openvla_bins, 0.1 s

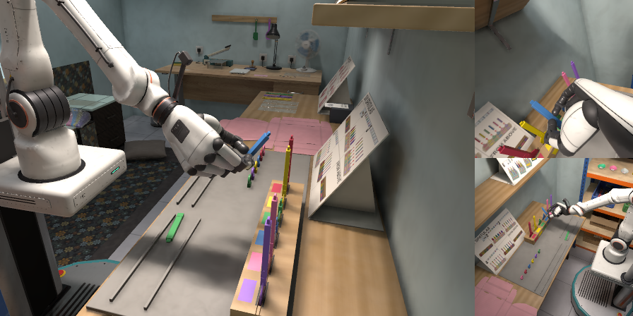R 27 0 729, 78 36 52, 25 58 -78, 2, tips 26 49 155, 26 80 157, 9 64 89, -14 61 79, -31 59 72. Base. Camera 1315, 3 -91 -42

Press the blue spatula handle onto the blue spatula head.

134 135 119 132 145 122 0 129 127 128 128 128 128 128 128 128 128 128 128 128 128 128 128 128 128
